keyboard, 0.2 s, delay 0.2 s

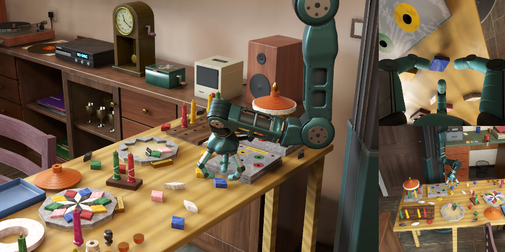R 99 742 1459, 0 100 1, -22 1 -98, 48, tips 0 -32 137, 28 16 136, -28 16 137. Base. Camera 1615, 0 37 93, 100 0 0

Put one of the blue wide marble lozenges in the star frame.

> f4 w1 e1 x1
